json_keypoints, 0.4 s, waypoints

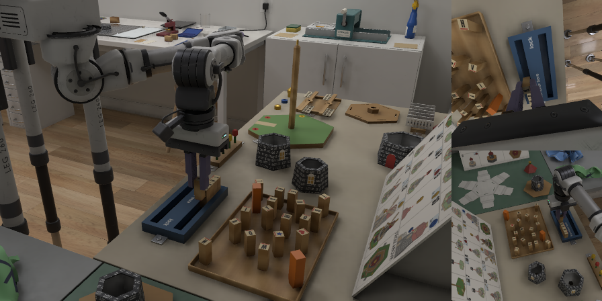R 605 -80 77, 1 0 -100, -100 -4 -1, 15. Camera 987 -705 495, -41 80 -43, 89 46 0
{"arm": {"points": [604.5, -79.6, 196.9, 622.8, -79.0, 77.0, 587.9, -80.3, 76.8]}}

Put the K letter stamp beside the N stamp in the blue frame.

{"arm": {"points": [604.8, -78.9, 186.3, 615.5, -78.7, 66.3, 595.5, -79.3, 66.2]}}
